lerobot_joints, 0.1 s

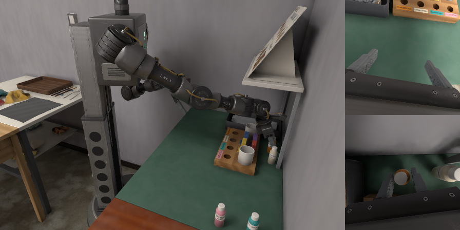R joints 52 -6 -20 30 2 -58 29, 769 -159 52, 45 -8 -89, -19 -98 0, 39. L joints -13 2 -35 136 40 -81 -41, 374 87 123, 55 -35 -75, -53 -85 0, 110. Torso joints 798. Base. Camera 287 -1082 668, -1 89 -45, 100 1 1
{"right_j1.pos": 51.7, "right_j2.pos": -5.6, "right_j3.pos": -20.2, "right_j4.pos": 30.4, "right_j5.pos": 1.5, "right_j6.pos": -57.6, "right_j7.pos": 29.0, "right_grip.pos": 35, "left_j1.pos": -12.8, "left_j2.pos": 2.4, "left_j3.pos": -35.5, "left_j4.pos": 135.9, "left_j5.pos": 40.0, "left_j6.pos": -80.7, "left_j7.pos": -40.8, "left_grip.pos": 100, "t1.pos": 797.9, "forward.pos": 0.0, "left.pos": 0.0, "turn_left.pos": 0.0}

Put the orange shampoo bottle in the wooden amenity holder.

{"right_j1.pos": 51.6, "right_j2.pos": -5.6, "right_j3.pos": -20.2, "right_j4.pos": 30.7, "right_j5.pos": 1.5, "right_j6.pos": -57.7, "right_j7.pos": 28.9, "right_grip.pos": 31, "left_j1.pos": -12.8, "left_j2.pos": 2.4, "left_j3.pos": -35.5, "left_j4.pos": 135.9, "left_j5.pos": 40.1, "left_j6.pos": -80.7, "left_j7.pos": -40.9, "left_grip.pos": 100, "t1.pos": 797.9, "forward.pos": 0.0, "left.pos": 0.0, "turn_left.pos": 0.0}
